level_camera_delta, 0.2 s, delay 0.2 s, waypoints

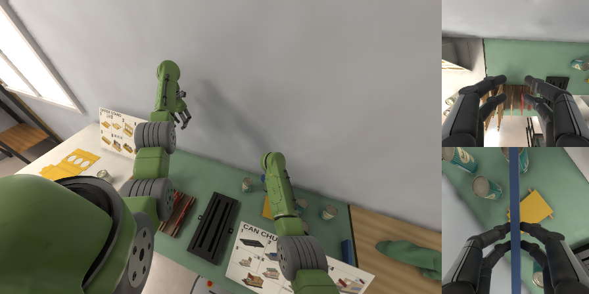R 275 733 386, 29 96 1, -82 26 -51, 8, tips 18 -11 146, 18 13 146, -18 14 146, -18 -10 146. L -205 507 636, 0 100 0, 93 0 -36, 29, tips 18 22 146, 18 -23 146, -18 -23 146, -18 23 146. Base. Camera 880, 0 73 69, 100 0 0

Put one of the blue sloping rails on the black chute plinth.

R394510476500534507492t500517492i500476487m500474487r500525487 L501500501500501500501t500501499i500500500m500500500r500500500 B500500500
